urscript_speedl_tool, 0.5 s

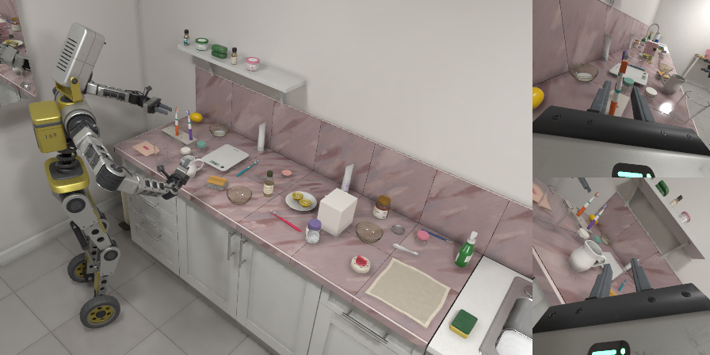R -276 1155 1716, 19 0 98, 42 -90 -9, 34. L -453 1165 2246, 93 14 -33, -34 0 -94, 36. Base. Camera 1325, 4 57 82, 100 -8 0

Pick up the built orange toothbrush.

speedl(in_tool([0.000, 0.000, 0.000, 0.00, 0.00, 0.00]), a=5) # right
rq_move(177) # right
speedl(in_tool([-0.148, -0.002, 0.048, 0.00, 0.00, 0.00]), a=5) # left
rq_move(172) # left
set_base([0.000, 0.000, 0.000])
